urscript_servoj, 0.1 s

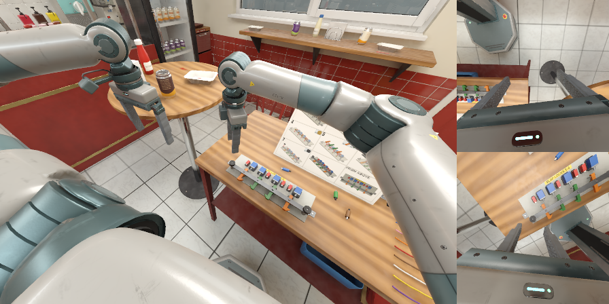R joints 92 -12 -82 82 -90 98 144, 491 221 166, 0 0 -100, -76 -65 0, 60. L joints 12 101 5 135 110 -94 45, 348 450 230, 0 0 -100, 0 100 0, 128. Torso joints 710. Base. Camera 123 42 574, 59 32 -75, 48 -88 0
servoj([1.5981, -0.2129, -1.4314, 1.4392, -1.5686, 1.7058, 2.5142]) # right
rq_move(135) # right
servoj([0.2126, 1.7657, 0.0804, 2.3477, 1.9130, -1.6428, 0.7772]) # left
rq_move(0) # left
set_torso([0.710])
set_base([0.000, 0.000, 0.0000])

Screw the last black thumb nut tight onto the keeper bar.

servoj([1.6370, -0.2132, -1.4343, 1.4298, -1.5293, 1.7008, 2.4983]) # right
servoj([0.2090, 1.7711, 0.0869, 2.3446, 1.9188, -1.6420, 0.7749]) # left
set_torso([0.708])
set_base([0.000, 0.000, 0.0004])
